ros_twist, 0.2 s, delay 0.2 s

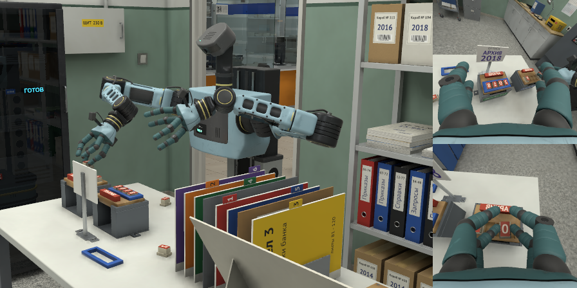R 565 -95 167, 75 8 -66, 11 -99 0, 13, tips 19 -15 131, 19 15 131, -19 16 132, -19 -15 132. L 495 212 297, 80 -46 -38, -34 -88 33, 112, tips 19 66 131, 19 -66 131, -19 -66 131, -19 66 131. Base. Camera 1365 1530 596, -63 -75 -21, -77 64 1

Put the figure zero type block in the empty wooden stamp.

right_twist: {linear: {x: -0.002, y: 0.000, z: -0.006}, angular: {x: -0.01, y: -0.03, z: -0.03}}
right_gripper: {position: 0.013}
right_thumb: {thumb_x: 0.000, thumb_y: 0.000, thumb_z: 0.000}
right_index: {index_x: 0.000, index_y: 0.000, index_z: 0.000}
right_middle: {middle_x: 0.000, middle_y: 0.000, middle_z: 0.000}
right_ring: {ring_x: 0.000, ring_y: 0.000, ring_z: 0.000}
left_twist: {linear: {x: 0.000, y: 0.000, z: 0.000}, angular: {x: 0.00, y: 0.00, z: 0.00}}
left_gripper: {position: 0.112}
left_thumb: {thumb_x: 0.000, thumb_y: 0.000, thumb_z: 0.000}
left_index: {index_x: 0.000, index_y: 0.000, index_z: 0.000}
left_middle: {middle_x: 0.000, middle_y: 0.000, middle_z: 0.000}
left_ring: {ring_x: 0.000, ring_y: 0.000, ring_z: 0.000}
cmd_vel: {linear: {x: 0.000, y: 0.000}, angular: {z: 0.00}}
